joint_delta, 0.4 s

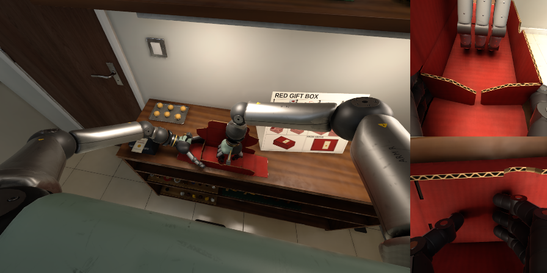R joints 82 12 -111 87 -66 -8 74, 493 -30 20, 2 1 -100, -1 100 1, 35, tips 0 -28 145, 23 26 146, 0 25 146, -23 26 146. L joints 48 48 -84 83 -28 34 121, 491 90 31, 2 -90 -43, -100 -1 -2, 118, tips 0 72 146, 23 -67 148, 0 -64 147, -23 -65 147. Torso joints 841. Base. Head 11 55. Camera 123 18 707, 56 11 -82, 19 -98 0

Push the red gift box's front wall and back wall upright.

R493497493498502486508501t500500501i500508504m500502500r500500501 L503494501501495495510485t500490503i500501500m500509502r500513502 T499 B500500500 E499499
